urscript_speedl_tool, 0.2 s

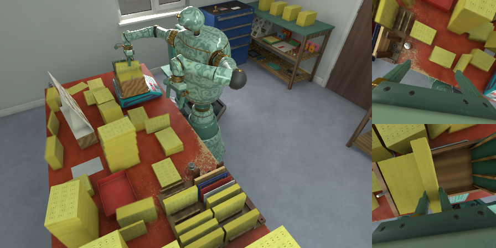R -484 849 1631, -13 99 -5, -40 -1 91, 24. L -95 743 988, -20 97 -15, -61 0 79, 110. Base. Camera 1156, -3 68 73, 100 4 0

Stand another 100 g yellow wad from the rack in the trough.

speedl(in_tool([-0.034, -0.001, 0.093, 0.00, 0.00, 0.00]), a=5) # right
rq_move(205) # right
speedl(in_tool([0.000, 0.000, 0.000, 0.00, 0.00, 0.00]), a=5) # left
rq_move(0) # left
set_base([0.000, 0.000, 0.00])
